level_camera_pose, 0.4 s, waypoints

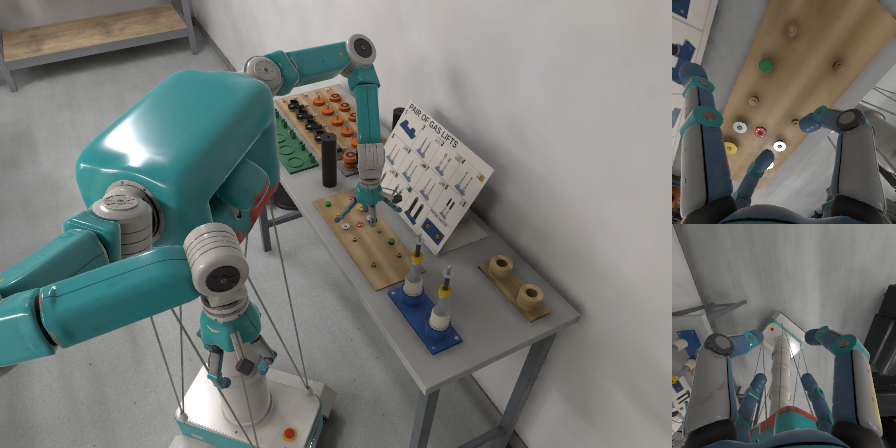R -149 683 451, 0 100 0, -92 0 39, 62, tips 0 -38 123, 38 0 123, 0 38 123, -38 0 123. L 85 1028 1152, 1 100 0, 22 0 -98, 40, tips 0 29 112, 93 0 111, 0 -24 111, -93 0 112. Base. Camera 1120, -1 67 74, 100 1 0
R463671363500600500408500539062t500500500i500500500m500500500r500500500 L521757538501600500522500402040t500500500i500500500m500500500r500500500 B500500500

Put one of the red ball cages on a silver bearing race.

Rm500501500 L516771555500600500531500405036t500495498i502500498r499500499
